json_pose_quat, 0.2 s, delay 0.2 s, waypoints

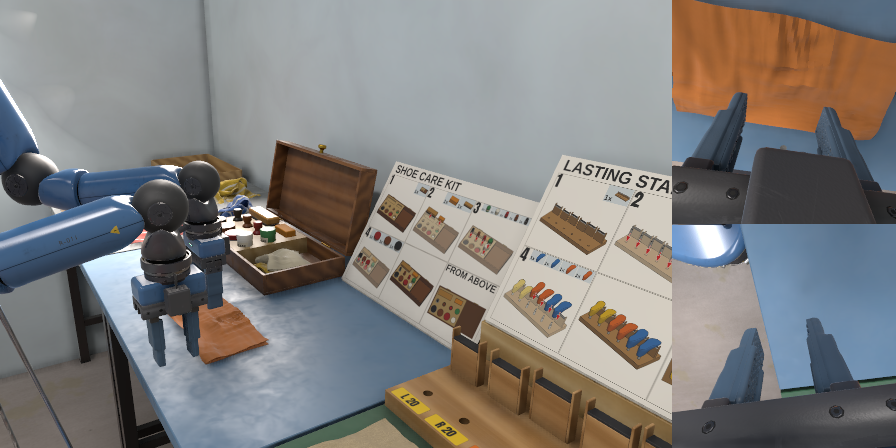R 314 -291 99, 1 0 -100, 100 1 1, 39. L 445 -70 70, 0 0 -100, 0 -100 0, 63. Base. Camera 105 -1068 548, 51 80 -31, 84 -54 0
{"right": {"position": [0.314, -0.291, 0.099], "rotation": [0.003, 0.703, 0.711, 0.001], "gripper": 0.039}, "left": {"position": [0.445, -0.070, 0.070], "rotation": [0.002, 1.000, 0.001, -0.002], "gripper": 0.063}, "base": [0.000, 0.000, 0.000]}

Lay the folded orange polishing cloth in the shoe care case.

{"right": {"position": [0.315, -0.291, 0.099], "rotation": [0.001, 0.704, 0.711, 0.002]}, "left": {"position": [0.456, -0.072, 0.026], "rotation": [0.002, 1.000, 0.003, -0.001]}}
